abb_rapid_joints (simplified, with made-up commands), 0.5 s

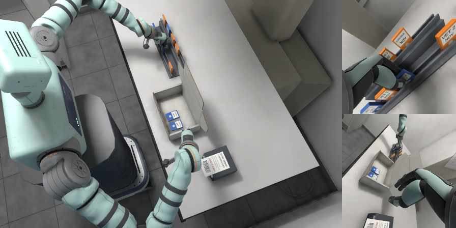R joints 29 56 -15 118 105 -89 -1, 427 -209 252, 15 0 -99, 35 94 5, 26, tips 13 20 104, 18 59 106, 4 59 105. L joints 58 69 -91 86 46 -30 78, 518 376 52, 0 0 -100, -100 -1 0, 6, tips 13 -29 104, 18 -47 105, 3 -48 105. Torso joints 333. Base. Camera 279 -446 1217, 12 35 -93, 94 -34 -1
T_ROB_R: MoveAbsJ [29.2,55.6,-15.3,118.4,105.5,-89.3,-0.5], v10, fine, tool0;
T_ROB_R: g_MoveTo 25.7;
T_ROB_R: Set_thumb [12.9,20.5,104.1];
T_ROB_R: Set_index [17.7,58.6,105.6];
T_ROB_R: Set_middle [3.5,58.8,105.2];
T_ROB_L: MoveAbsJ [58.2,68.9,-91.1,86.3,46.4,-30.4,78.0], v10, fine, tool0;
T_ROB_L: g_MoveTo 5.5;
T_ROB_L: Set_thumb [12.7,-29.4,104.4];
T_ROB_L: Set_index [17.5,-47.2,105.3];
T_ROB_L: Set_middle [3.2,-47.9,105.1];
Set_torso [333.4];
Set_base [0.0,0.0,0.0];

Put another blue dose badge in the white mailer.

T_ROB_R: MoveAbsJ [29.0,55.5,-15.3,118.3,105.3,-89.2,-0.7], v10, fine, tool0;
T_ROB_R: g_MoveTo 26.0;
T_ROB_R: Set_thumb [13.0,20.1,104.2];
T_ROB_R: Set_index [17.7,58.6,105.7];
T_ROB_R: Set_middle [3.6,59.0,105.3];
T_ROB_L: MoveAbsJ [62.1,77.4,-91.6,100.1,48.8,-37.1,81.9], v150, fine, tool0;
T_ROB_L: g_MoveTo 0.0;
T_ROB_L: Set_thumb [14.7,-46.3,98.5];
T_ROB_L: Set_index [16.4,-36.4,100.4];
T_ROB_L: Set_middle [3.6,-42.5,102.8];
Set_torso [334.7];
Set_base [0.1,0.0,0.0];
